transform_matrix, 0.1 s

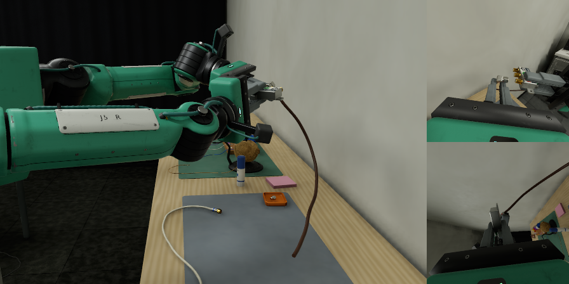R 587 368 344, -6 98 19, 0 19 -98, 16. L 577 430 335, 96 10 -27, 6 -99 -16, 8. Camera 991 -253 441, -62 74 -26, 77 64 0
right matrix: 0.998 -0.001 -0.056 0.587 0.055 0.187 0.981 0.368 0.010 -0.982 0.187 0.344; gripper: 0.016
left matrix: 0.285 0.057 0.957 0.577 -0.137 -0.986 0.100 0.430 0.949 -0.159 -0.273 0.335; gripper: 0.008

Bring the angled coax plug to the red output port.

right matrix: 0.998 0.000 -0.055 0.587 0.054 0.190 0.980 0.368 0.010 -0.982 0.190 0.346; gripper: 0.000
left matrix: 0.283 0.058 0.957 0.577 -0.137 -0.985 0.101 0.431 0.949 -0.160 -0.270 0.338; gripper: 0.000
